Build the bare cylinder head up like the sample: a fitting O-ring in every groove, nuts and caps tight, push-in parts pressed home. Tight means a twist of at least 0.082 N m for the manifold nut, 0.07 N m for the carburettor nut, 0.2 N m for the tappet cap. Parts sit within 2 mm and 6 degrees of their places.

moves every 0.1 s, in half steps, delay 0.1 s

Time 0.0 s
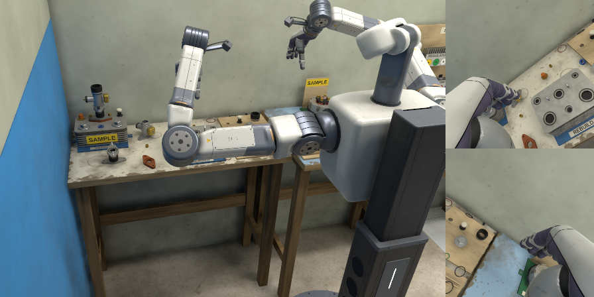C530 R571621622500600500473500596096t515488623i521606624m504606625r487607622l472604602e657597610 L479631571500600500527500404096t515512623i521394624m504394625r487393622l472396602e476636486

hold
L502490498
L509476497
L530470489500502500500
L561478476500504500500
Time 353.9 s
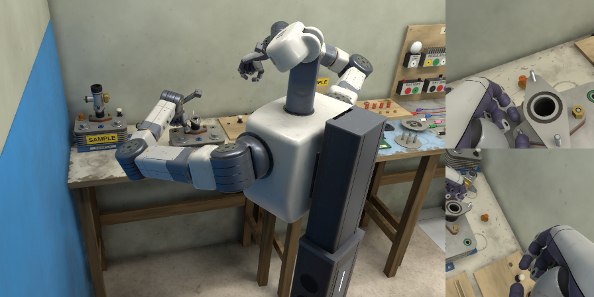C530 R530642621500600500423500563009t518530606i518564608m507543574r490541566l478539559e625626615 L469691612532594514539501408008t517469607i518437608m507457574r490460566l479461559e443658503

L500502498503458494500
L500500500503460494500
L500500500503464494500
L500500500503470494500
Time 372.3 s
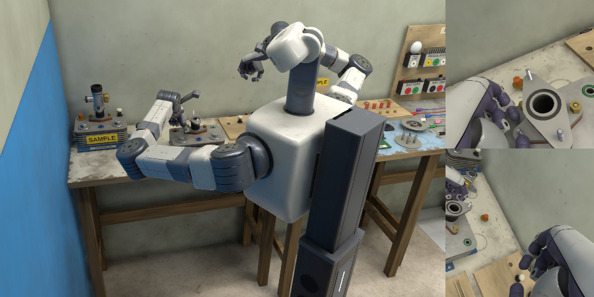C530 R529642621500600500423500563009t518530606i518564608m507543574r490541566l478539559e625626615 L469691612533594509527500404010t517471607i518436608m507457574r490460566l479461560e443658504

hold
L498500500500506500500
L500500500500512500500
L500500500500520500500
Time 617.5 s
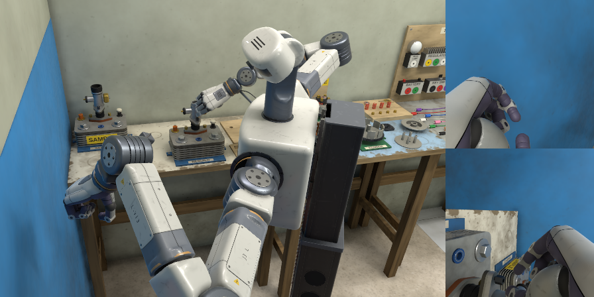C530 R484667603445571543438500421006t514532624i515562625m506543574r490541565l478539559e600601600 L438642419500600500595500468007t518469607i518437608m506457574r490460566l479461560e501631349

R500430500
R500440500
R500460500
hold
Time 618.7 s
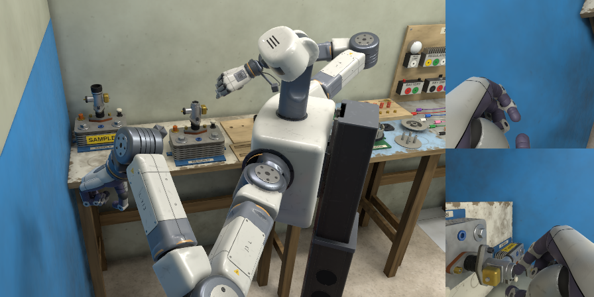C530 R508652611449571548431500428006t514532624i515562625m506543574r490540566l478539559e622601594 L445642434500600500591500459007t518469607i518437608m506457574r490460566l479461560e501631356

B451464439
B455464442
B462466447
B470471456
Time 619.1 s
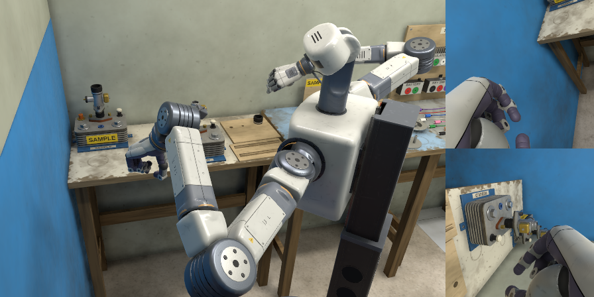C530 R558652626458571556419499441006t514532624i515562625m506543574r490540566l478539559e666601588 L463642463500600500582500443007t518469607i518437608m506457574r490460566l479461560e504631375

B479478468
B489488483
hold
hold
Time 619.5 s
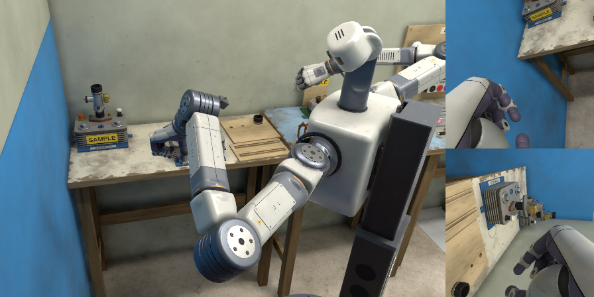C530 R580652632463571560415499448006t514532624i515562625m506543574r490540566l478539559e689601583 L473642477499600500577500436007t518469607i518437608m506457574r490460566l479461560e506631388

hold
hold
hold
hold
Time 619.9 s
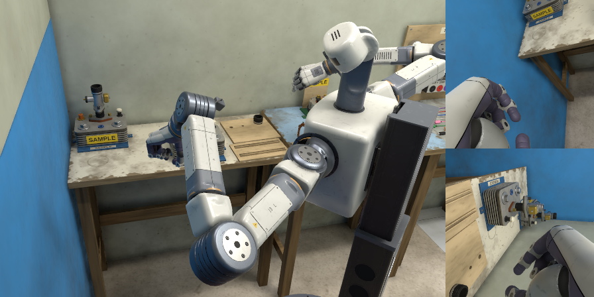C530 R578652631463571560415500448006t514532624i515562625m506543574r490540566l478539559e688601583 L471642476500600500577500437007t518469607i518437608m506457574r490460566l479461560e506631387

hold
hold
hold
hold
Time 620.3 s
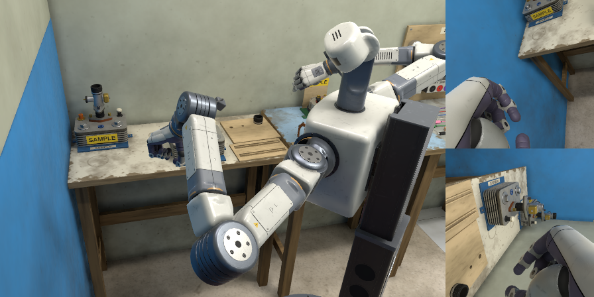C530 R578652631463571560415500448006t514532624i515562625m506543574r490540566l478539559e688601583 L471642476500600500577500437007t518469607i518437608m506457574r490460566l479461560e506631387

L502484502500498500500
L501474508502496500500
L502474533504492501500
L504486560504488501500
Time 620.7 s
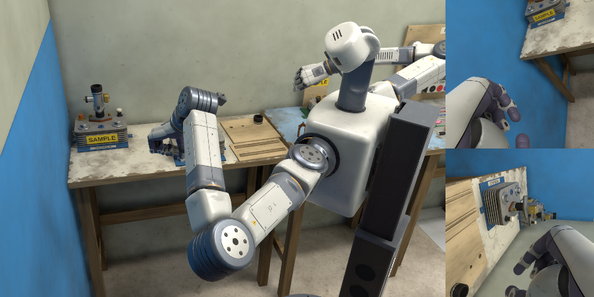C530 R579652631463571560415500448006t514532624i515562625m506543574r490540566l478539559e688601583 L471639477500600501579501438007t518469607i518437608m506457574r490460566l479461560e504631389

L505502586506482501500
L507518603506480501500
L508526609508478501500
L510528609508478501500e424474599
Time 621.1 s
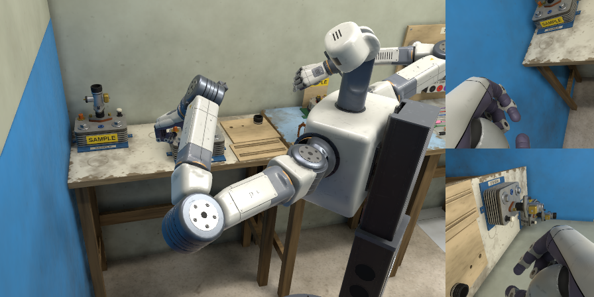C530 R579652631463571560415500448006t514532624i515562625m506543574r490540566l478539559e688601583 L473641497498600505586504450007t518469607i518437608m506457574r490460566l479461560e487625405

L510528609510476500500e432472610
L509528611510476500500
L507528611510476500500
L509530611508476499500
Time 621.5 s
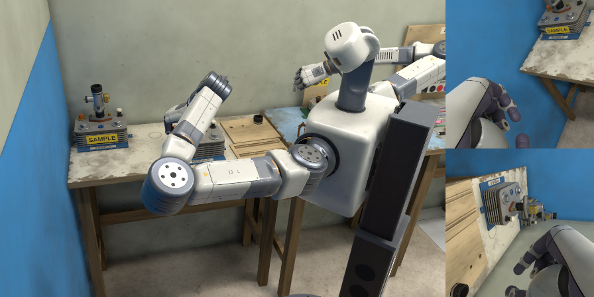C530 R579652631463571560415500448006t514532624i515562625m506543574r490540566l478539559e688601583 L474646517497599511593506463007t518469607i518437608m506457574r490460566l479461560e476621422

L508528609508478499500
L508528609510478500500
L510528609510478500500e487502626
L510528609510476500500e497500625
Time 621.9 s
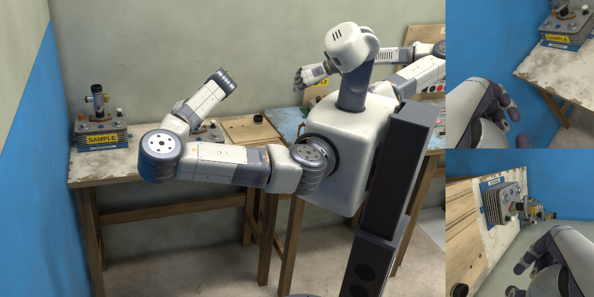C530 R579652631463571560415500448006t514532624i515562625m506543574r490540566l478539559e688601583 L476652543496598517598508481007t518469607i518437608m506457574r490460566l479461560e468620455

L509528611510476500500e504504620
L510530609511478498500e513510616
L508528609509478497500e518514609
L508528609511478498500e527518612
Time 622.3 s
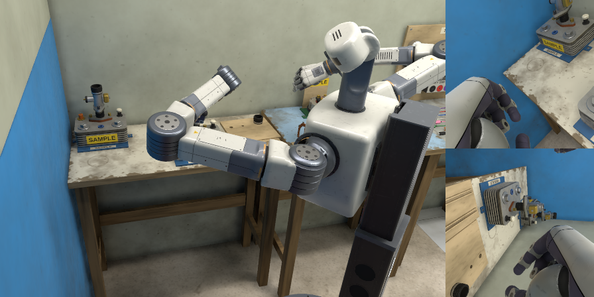C530 R579652631463571560415500448006t514532624i515562625m506543574r490540566l478539559e688601583 L478657563494597522600507496007t518469607i518437608m506457574r490460566l479461560e469621473

L510528609511478498500e534516607
L510528609511478496500e541514602
L508528607511478496500
L509530603511480496500
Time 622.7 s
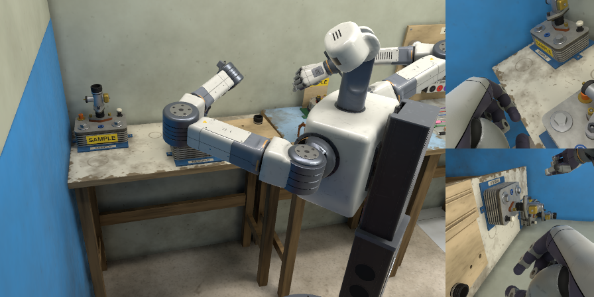C530 R579652631463571560415500448006t514532624i515562625m506543574r490540566l478539559e688601583 L479663585493596527599504512007t518469607i518437608m506457574r490460566l479461560e476624495

L507532588509482497500
L504534570509484497500
L502534547507488497500
L502530527504492499500
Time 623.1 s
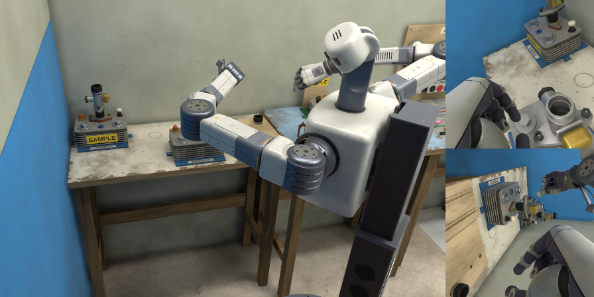C530 R579652631463571560415500448006t514532624i515562625m506543574r490540566l478539559e688601583 L481670603491594532597500525007t518469607i518437608m506457574r490460566l479461560e487630514

L501518508
L500506502502500500500
hold
hold
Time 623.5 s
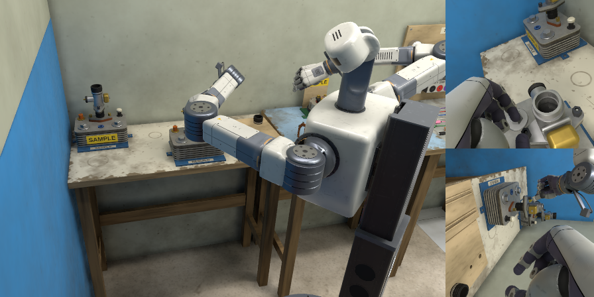C530 R579652631463571560415500448006t514532624i515562625m506543574r490540566l478539559e688601583 L481672604491594533596500526007t518469607i518437608m506457574r490460566l479461560e488632515

hold
L500512502
L497522504
L497528506
L497526506e503504505
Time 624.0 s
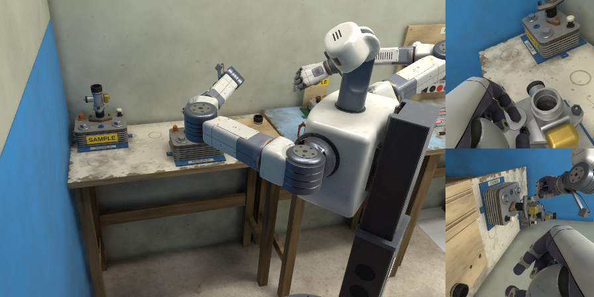C530 R579652631463571560415500448006t514532624i515562625m506543574r490540566l478539559e688601583 L480675605491594533597500526007t518469607i518437608m506457574r490460566l479461560e488633515

L497516504e503502505
hold
L500500500
hold
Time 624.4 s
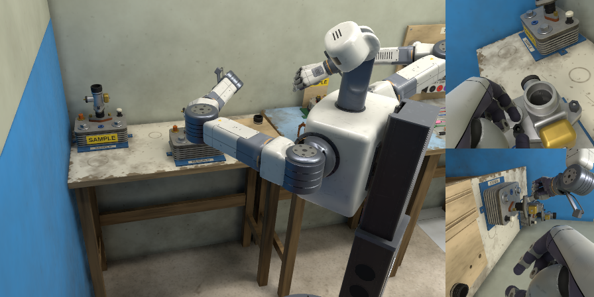C530 R579652631463571560415500448006t514532624i515562625m506543574r490540566l478539559e688600583 L480678605491594533596500526007t518469607i518437608m506457574r490460566l479461560e489634516

hold
L496500510t500498499i500502499
L493500517t500495498i500505498m500500498r500500498l500500498
L485500516t500498499i500502499m500499500r500500499l500500499
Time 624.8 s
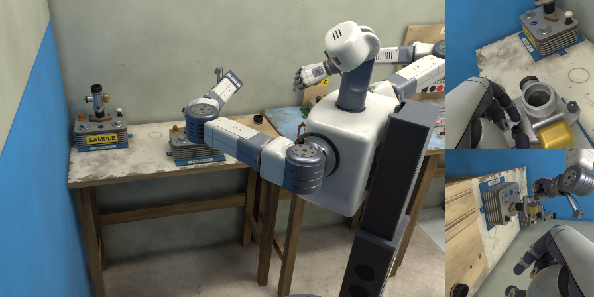C530 R579652631463571560415500448006t514532624i515562625m506543574r490540566l478539559e688600583 L479678607491594533597500526006t518468606i518438608m506457574r490460566l479461560e489634516

L481502505t500496498i501504498m500500498r500500498l500500498
L490502476t500502501i500499501m500500502r500500501l500500501
L506500452
L527500462500498500500
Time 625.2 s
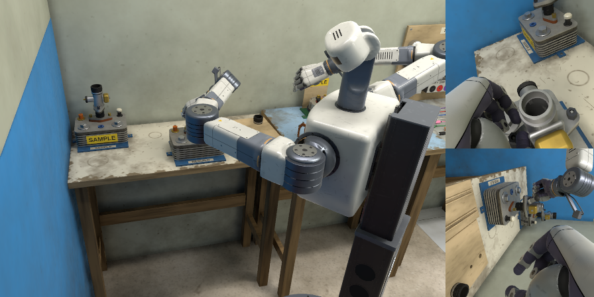C530 R579652632463571560415499448006t514532624i515562625m506543574r490540566l478539559e688600583 L479678605491594533597500526007t521470608i518439607m506457574r490460566l479461559e488634514

L533500485t495498498
L522500526e522494524
L499502553t500499500
L474500542
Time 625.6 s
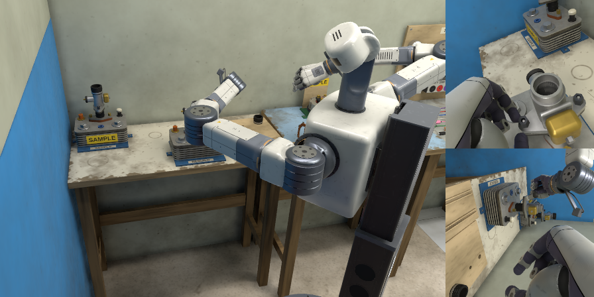C530 R578652630463571560415500448006t514532624i515562625m506543574r490540566l478539559e688601583 L482678605490594533596500527006t517468606i518437608m506457575r490460566l479461559e489635515

L466500508
L476498465t501500500
L499500447
L525502464
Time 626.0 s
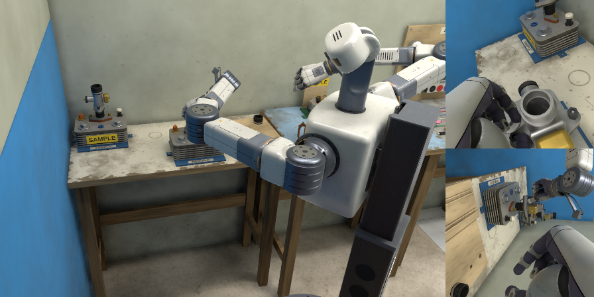C530 R579652631463571560415500448006t514532624i515562625m506543574r490540566l478539559e688601583 L478678606491594533597500526007t520470608i518438608m506457575r490460566l479461559e489634516

L532500491
L521498530t499498499
L499500551e534492536
L475502538
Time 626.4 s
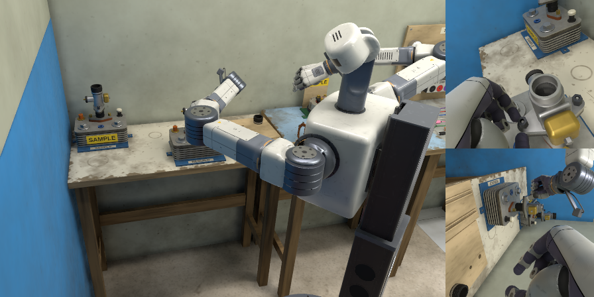C530 R579652631463571560415500448006t514532624i515562625m506543574r490540566l478539559e688601583 L482678605491594533596500527006t518468606i518436609m506457575r490460566l479461559e489635516

L464502508
L475500467
L499500447
L527502462
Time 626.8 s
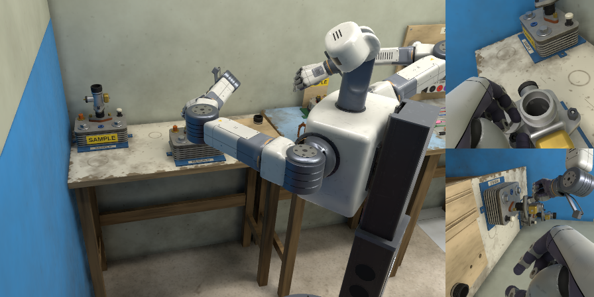C530 R579652631463571560415500448006t514532624i515562625m506543574r490540566l478539559e688601583 L478678606491594533597500526007t521470608i518438608m506457575r490460566l479461559e489634516

L535500488
L523498530
L497500552e534492536
L475502540
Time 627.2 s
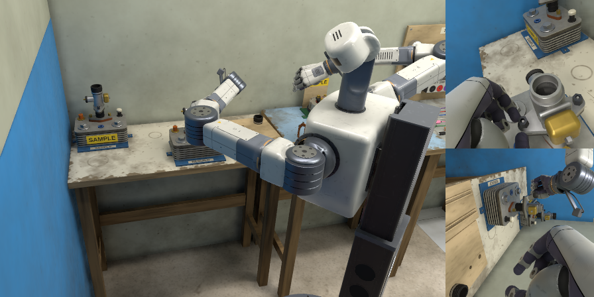C530 R578652631463571560415500448006t514532624i515562625m506543574r490540566l478539559e688601583 L482678605490594533596500527006t518467606i518436609m506457575r490460566l479461559e489635516

L464502508
L475500467
L499500447
L527500462
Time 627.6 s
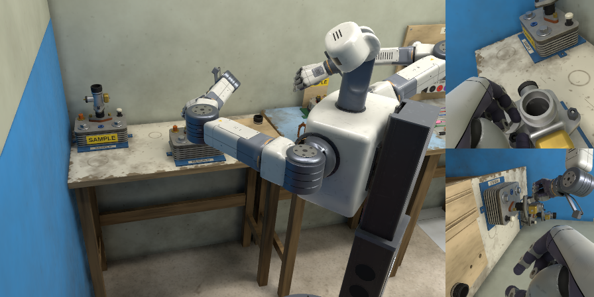C530 R579652631463571560415500448006t514532624i515562625m506543574r490540566l478539559e688601583 L478678606491594533597500526008t521470608i518438608m506457575r490460566l479461559e489634516

L534500490
L521500530
L497502552e534490536
L475502540e521488522
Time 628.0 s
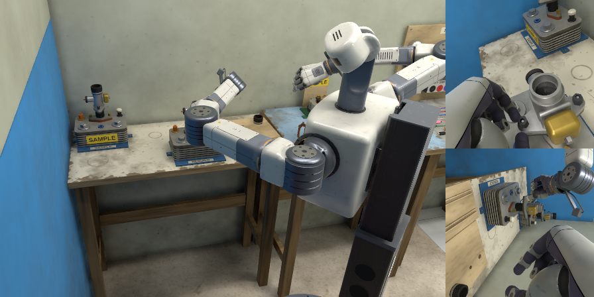C530 R579652631463571560415500448006t514532624i515562625m506543574r490540566l478539559e688601583 L482678605491594533596500527006t518467606i518436609m506457575r490460566l479461559e489635515

L466500508e497496495
L477498468
L499498447
L525502462
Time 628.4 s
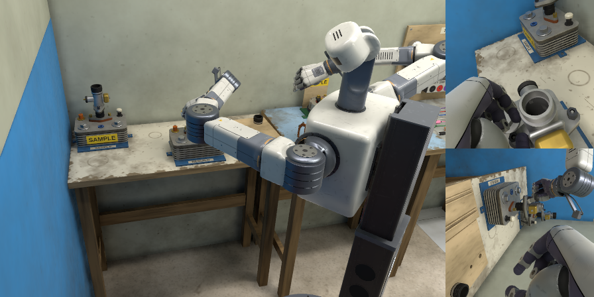C530 R579652631463571560415500448006t514532624i515562625m506543574r490540566l478539559e688601583 L478678606491594533596500526007t520470608i518438608m506457574r490460566l479461559e489634516

L534500490
L523500530
L497500552
L473502540
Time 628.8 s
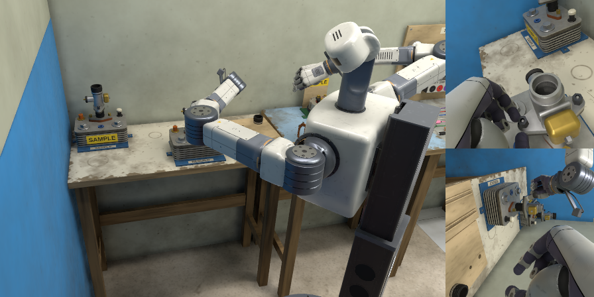C530 R579652631463571560415500448006t514532624i515562625m506543574r490540566l478539559e688601583 L482678605490594533596500527006t518467606i518436609m506457575r490460566l479461559e489635516

L466502506
L477500468t501500500e471494469
L499500447
L525500462
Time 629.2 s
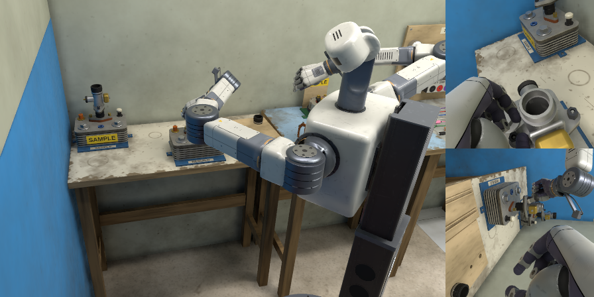C530 R579652631463571560415500448006t514532624i515562625m506543574r490540566l478539559e688601583 L478678606491594533597500526007t520470608i518438608m506457575r490460566l479461559e489635516

L534500490t496496498
L523500530
L497502552t500499500
L473500540
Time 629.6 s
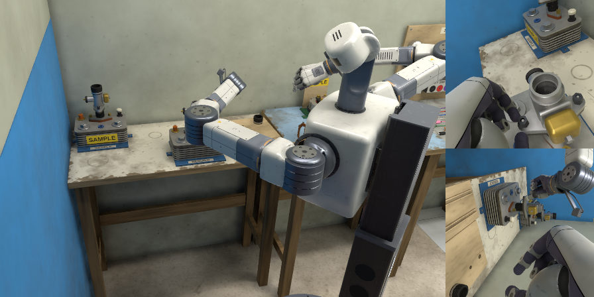C530 R578652631463571560415500448006t514532624i515562625m506543574r490540566l478539559e688601583 L482678605490594533596500527005t517467606i518436609m506457575r490460566l479461559e489635515

L464500508t500501500
L477500468
L501500447e463494457
L527502462
